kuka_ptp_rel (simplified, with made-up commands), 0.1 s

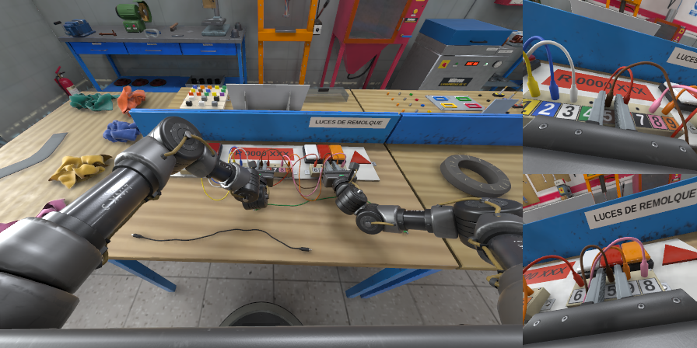R joints 57 43 -108 94 51 -44 -116, 669 -292 61, 98 2 -20, 2 -100 0, 17. L joints 85 -8 -142 80 -23 -74 -16, 678 -6 58, 97 -11 -21, -12 -99 0, 17. Torso joints 746. Base. Head 0 49. Camera 128 -1 620, 66 0 -75, -1 -100 0

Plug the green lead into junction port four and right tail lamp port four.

R: PTP_REL {A1 -0.36, A2 0.53, A3 -0.24, A4 1.61, A5 1.69, A6 -0.35, A7 -1.75}
L: PTP_REL {A1 0.08, A2 0.42, A3 0.79, A4 1.17, A5 -0.61, A6 -0.95, A7 -0.12}
